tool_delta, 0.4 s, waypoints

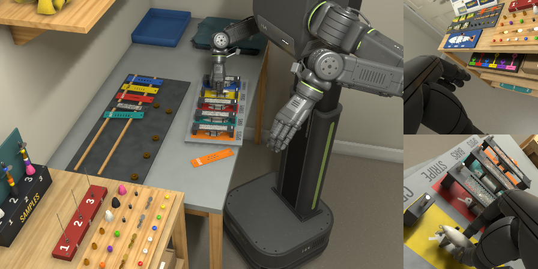R 57 1100 1489, 2 100 6, -9 6 -99, 5, tips 12 25 105, 14 50 106, 5 37 59, -8 34 52, -18 33 48. L 193 757 829, 0 100 0, 77 0 64, 81, tips 13 10 103, 18 -89 104, 3 -90 105, -11 -90 102, -24 -88 86. Base. Camera 1963, -1 67 74, 100 2 0

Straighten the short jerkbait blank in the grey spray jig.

R500500500495500500495t501507498i501493498m500500498r500500499l500501498 L501500500500500500500 B500500500
